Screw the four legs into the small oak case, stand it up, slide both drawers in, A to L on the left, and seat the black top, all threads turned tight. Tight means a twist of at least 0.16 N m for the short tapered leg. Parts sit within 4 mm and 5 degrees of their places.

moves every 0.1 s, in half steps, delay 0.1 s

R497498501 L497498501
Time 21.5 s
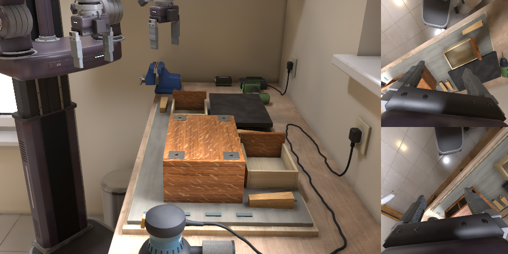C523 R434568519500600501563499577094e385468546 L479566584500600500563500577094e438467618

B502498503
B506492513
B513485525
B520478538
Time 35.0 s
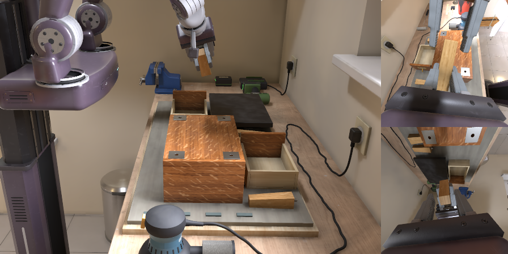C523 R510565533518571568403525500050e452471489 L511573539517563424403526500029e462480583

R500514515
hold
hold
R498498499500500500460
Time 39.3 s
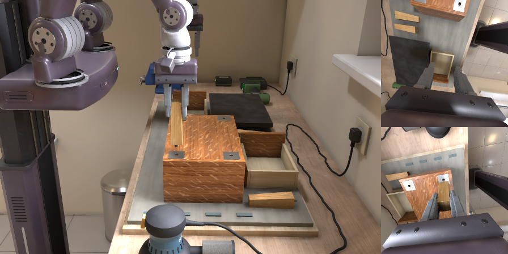C523 R493587468500600499400500501028e453472478 L498571572500600500400500502048e447469579

R499518491
R498516499
R497516501
R497510501
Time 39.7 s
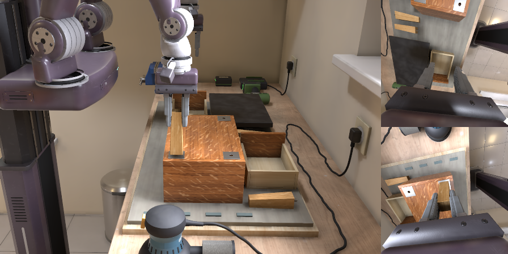C523 R494592465500600499400500501028e457475476 L499571571500600500400500502048e447469579

hold
hold
R499508502500548500500
R497508501500598500500
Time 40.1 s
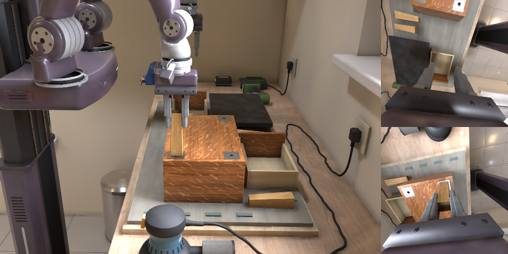C523 R494592465500600499400500501028e457475476 L498571572500600500400500502048e447469579

R499508502500618500500
R499508502500618500500
R499508502500618500500
R499508502500620500500e509502497
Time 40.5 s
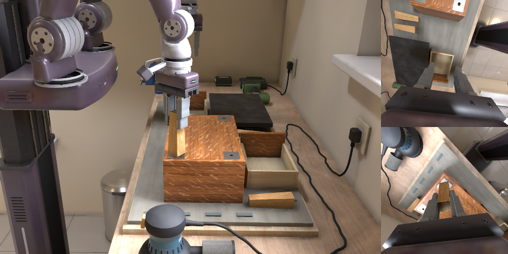C523 R493592465499600499430500571028e458476476 L498571572500600500400500502048e447469579

R499508502501620498500e510500495 Le503498499
R500508500501620498500
R500508500501620498500
R500508500501620498500
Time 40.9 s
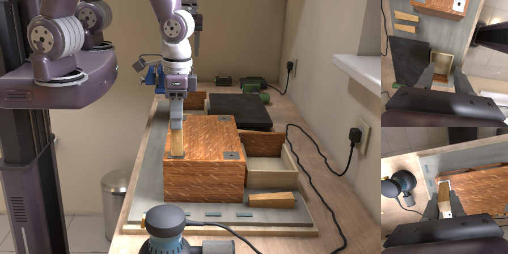C523 R493592465498600501510500600028e458475475 L498571572500600500400500502048e448469578

R500506500501620498500
R500506500501620498500
R500506500501620498500
R500506500501620498500
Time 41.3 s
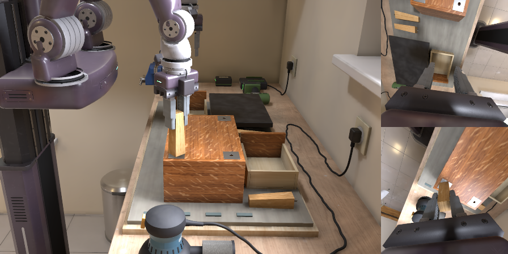C523 R493592465499600501583500556028e458475475 L498571572500600500400500502048e448469579

R501506498501620498500
R501506498499620497500
R499506497499620497500
R498506499501620498500
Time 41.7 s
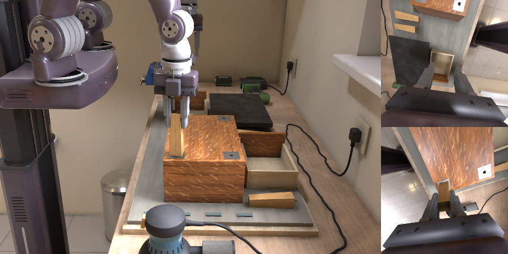C523 R494592465500600501596500472028e458475475 L498571572500600500400500502048e448469579

R498506499501620498500
R498506499501618498500
R498506499500618500500
R496506499498612499500
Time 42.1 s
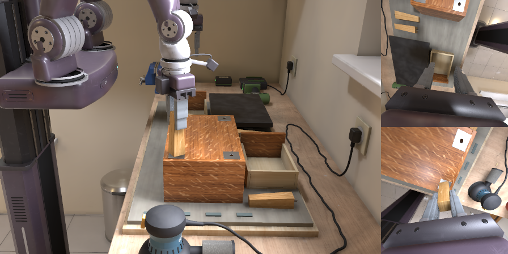C523 R494592465501600500540500408028e457475476 L498571572500600500400500502048e448469579

R496506499499572497500
R496506501500528500519
hold
hold
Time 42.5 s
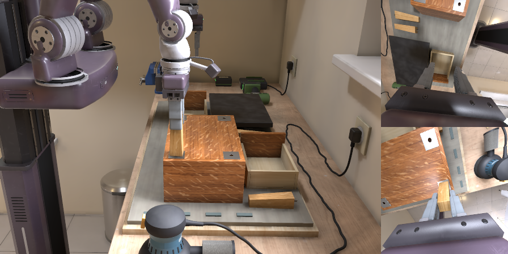C523 R494592465501600500488500401028e457475476 L498571572500600500400500502048e448469578

hold
hold
hold
hold
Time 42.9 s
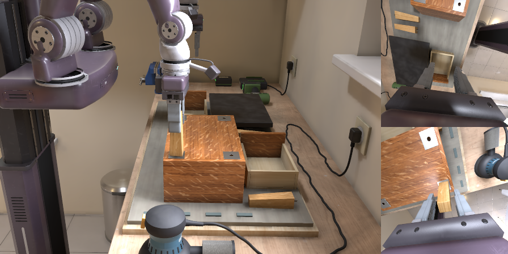C523 R494593465501600500487500401047e458475476 L499571572500600500400500502048e448469579

hold
hold
hold
R500498500 L503504499500516500490
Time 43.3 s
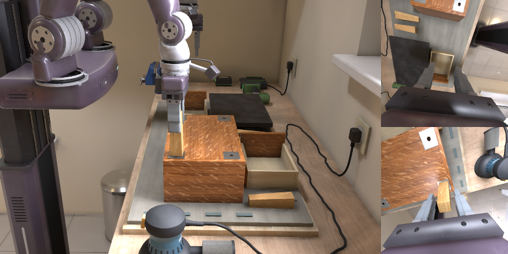C523 R494593465501600500487500401047e458475476 L498571572500600500400500502048e448469579

L508510494500536500500
L515516492501554498500
L520520490501566498500
L523524486500572500500
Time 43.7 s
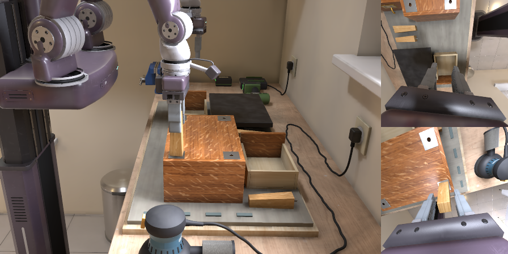C523 R494593465501600500487500401047e458475476 L501574570500600500405500531038e450470578

L526526485499574497500
L528528484499574497500
L528530484501574498500
L528530484501574498500
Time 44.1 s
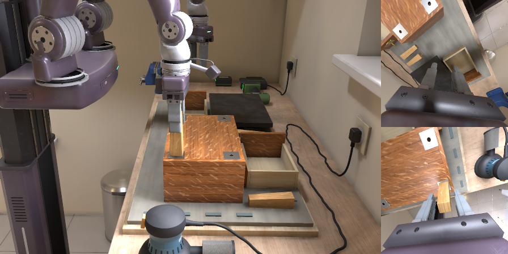C523 R494593465501600500487500401047e458475476 L508580567500600500435500576038e458474576

L528530484501574498500
L530530484501574496500
L530530484501572496500
L528528484501572498500
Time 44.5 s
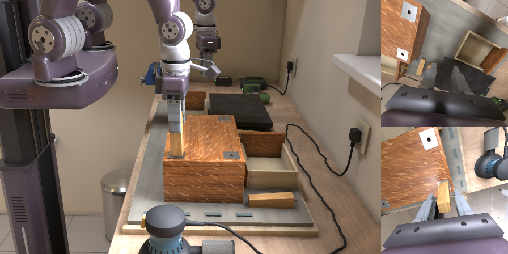C523 R494593465501600500487500401047e458475476 L514587563501600500485500599038e466480573

L528528484501574498500
L530530484501574496500
L530530484503574497500
L528528484503574497500
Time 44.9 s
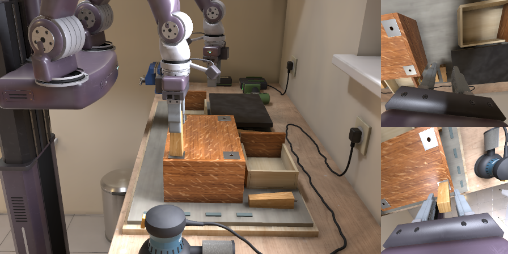C523 R494593465501600500487500401047e458475476 L522594559502600500545499589038e474488569

L528528484503572499500
L530528484503572499500
L530530484501574496500
L530530484501574496500
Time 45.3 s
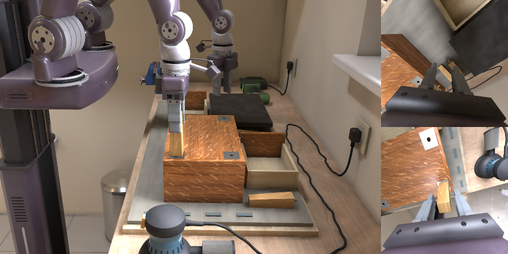C523 R494593465501600500487500401047e458475476 L528600556503600501581497559038e479493567

L528530486503574497500
L528528486503574497500
L530528484503572499500
L530528484503572499500
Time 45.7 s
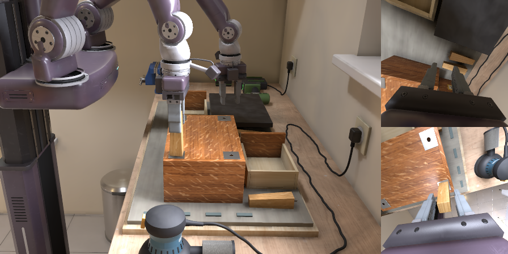C523 R494593465501600500487500401047e458475476 L535607552504600501600496507038e484501565

L530530484503574497500
L528530484503574497500
L528528484503572497500
L530528484503572497500
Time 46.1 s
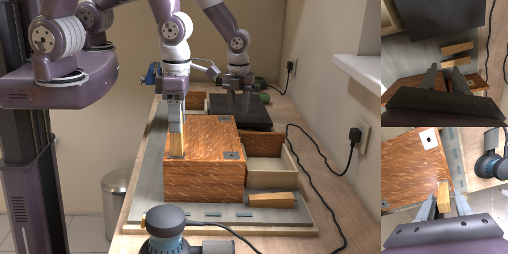C523 R494593465501600500487500401047e458475476 L542614548505600500589496454038e489510562

L530528484503574497500
L528528484503574497500
L528526486503574497500
L523522488505572497500
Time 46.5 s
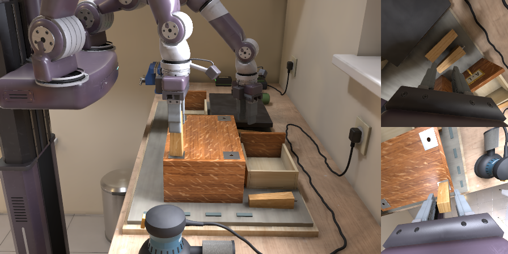C523 R494593465501600500487500401047e458475476 L549620544506600500552497415038e492519560

L518518491505570497500
L513514493503560497500
L509508497503544499500
L504502499501524498500
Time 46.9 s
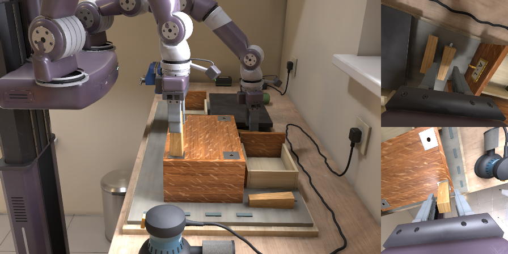C523 R494593465501600500487500401047e458475476 L553624542507600500507500400038e494527559

hold
hold
L497498501500500500500
hold
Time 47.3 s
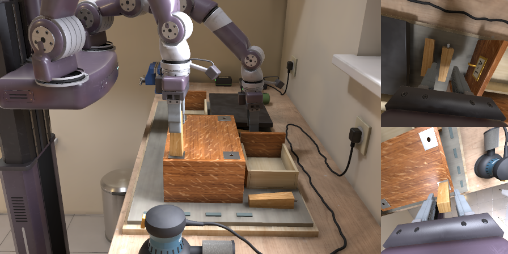C523 R494593465501600500487500401047e458475476 L553624542507600500500500400038e495528559

L497498501
L497500501
L502516501
L506534500500498500500
L504544499
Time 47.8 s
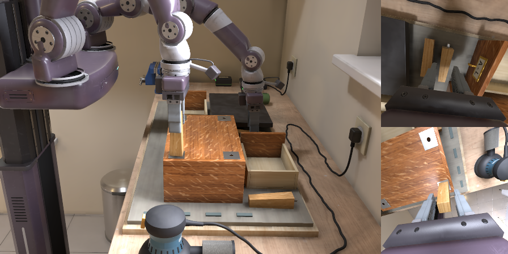C523 R494593465501600500487500401047e458475476 L554627542507600500500500400038e495533559

L502544501
L502540501
L500534500
L497518501
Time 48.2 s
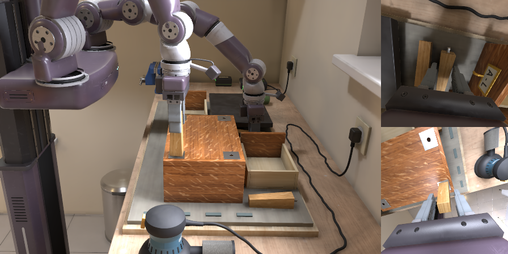C523 R494593465501600500487500401047e458475476 L555635542507600500501500400038e496540559

L497504501
hold
L497498501500500500462
hold
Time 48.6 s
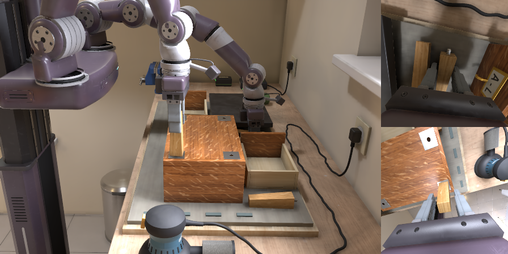C523 R494593465501600500487500401047e458475476 L555638541507600500501500400038e496542558

hold
hold
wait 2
R497478501498478499500 L497486503
R497456501498452499500 L497474503
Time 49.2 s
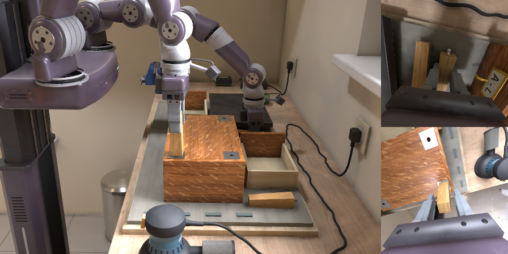C523 R494593465501600500489500401047e458475476 L555638542507600500501500400029e496542558

R495432503500428500500 L495456503
R494418505500410500503 L494446500
R498416512503402499500 L496434499496500499500
R502424526507402498500 L496426499494498500500
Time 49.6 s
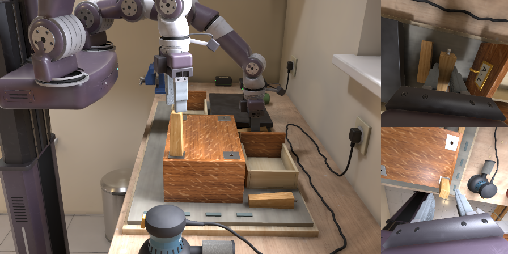C523 R494578465502600500545499411050e448469479 L555628541507600500501500400029e496535559

R510446554515400492500 L498408499490486499500
R515468578521400486500 L498392499485470500500
R518478590526400479500 L492384499480454502500
R517478591527402475500 L479384500475444505500
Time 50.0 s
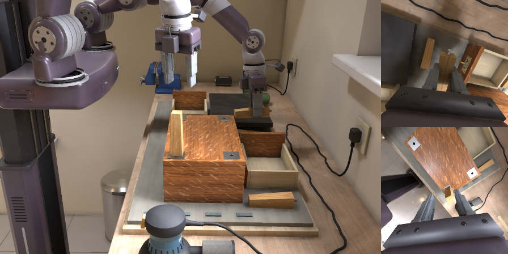C523 R497567479507598517596498472050e440466483 L554605541509599491521489403029e491513562

R516476589525404468500 L459390497468440507500
R516476589523404461500 L440400498462438509500
R515476591522406457500 L425418497456440513500
R517474591521408452500 L416434499453442517500
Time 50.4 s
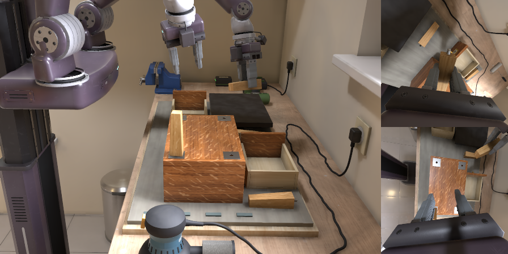C523 R500563496512593536592476532050e439466484 L545586540513595472556470423029e483497568

R518474590519412447500 L412450499452444520500
R518474588516416442500 L408458498450446524500e444448537
R517476585515418438500 L406462498449448530500e451456535
R515476580514422435500 L410464499452452533500
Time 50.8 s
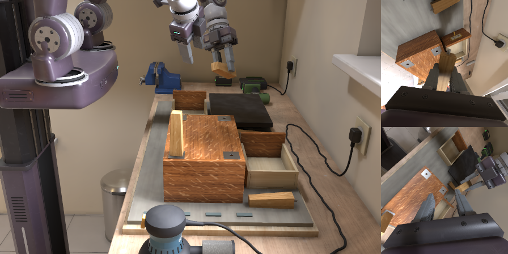C523 R505558514516582555540443572050e440467486 L526576539516583446585461466029e469482576

R512480562510438442500 L427470500459462529500
R507484544508456456500 L444476499469472524500
R503490524504476474500 L469486499483486514500
R500496506503492490500 L490494499
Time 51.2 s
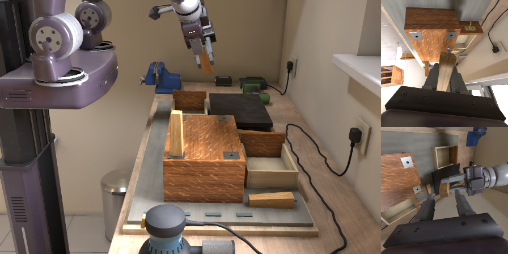C523 R507555527519571568484434574050e442469487 L512570539518569430596474499029e460476581

hold
L498500499
R499502504500500500500
R502514513
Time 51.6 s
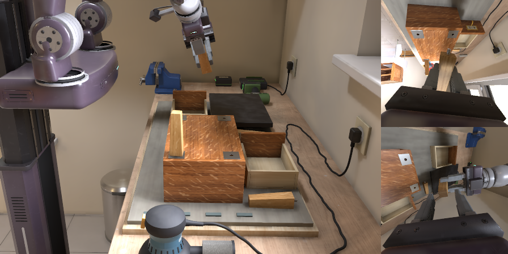C523 R507555526519570568483434573050e442469487 L512571539517569429597474499029e460477581

R508528521
R510536528
R509534530502500501500
R507530530
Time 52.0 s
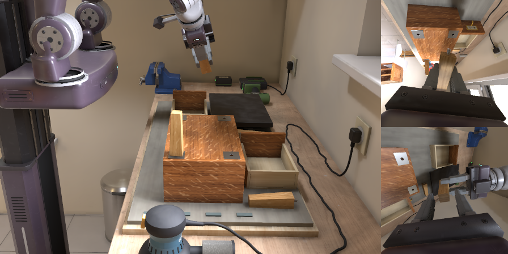C523 R510562532519571568484434573050e449472489 L512571539517569429597474499029e460477581

R505524525
R500514515 L496498501498500499500
R498502506501500498460
R498498499501500498460
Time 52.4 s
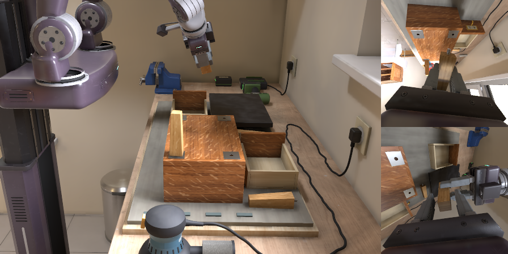C523 R511566536519570569483433573045e452474491 L511571539518568429597474499029e460477582

R498498499500500500460
R498498499500500500490
R498498499500500500490 L498498499500500500519
R496498499500500500490
